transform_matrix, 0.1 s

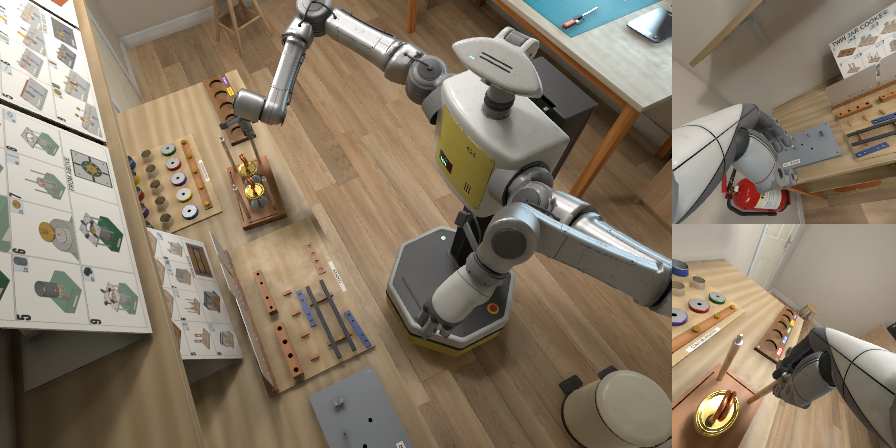R 582 -497 1034, 0 0 -100, 0 -100 0, 4, tips 17 39 134, 27 59 135, 7 60 135, -11 47 60. L 427 361 1255, 0 0 -100, -96 -27 0, 35, tips 14 -25 134, 26 -77 136, 7 -77 135, -11 -43 71. Base. Camera 659 554 2061, -15 -50 -85, -90 42 -8
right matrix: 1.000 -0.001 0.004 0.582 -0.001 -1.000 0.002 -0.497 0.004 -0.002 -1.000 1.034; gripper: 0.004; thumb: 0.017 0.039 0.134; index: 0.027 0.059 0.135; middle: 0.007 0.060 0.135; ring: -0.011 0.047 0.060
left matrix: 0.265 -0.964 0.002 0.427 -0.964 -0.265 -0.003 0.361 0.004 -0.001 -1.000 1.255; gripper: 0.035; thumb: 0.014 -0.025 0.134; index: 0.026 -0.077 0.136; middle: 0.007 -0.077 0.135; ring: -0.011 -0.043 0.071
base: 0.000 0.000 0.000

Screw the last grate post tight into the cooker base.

right matrix: 0.956 0.293 0.001 0.582 0.293 -0.956 0.002 -0.499 0.002 -0.002 -1.000 1.034; gripper: 0.005; index: 0.026 0.059 0.136; ring: -0.011 0.046 0.061
left matrix: 0.265 -0.964 0.003 0.426 -0.964 -0.265 -0.003 0.361 0.004 -0.002 -1.000 1.255; index: 0.026 -0.076 0.136
base: 0.000 0.000 -0.001
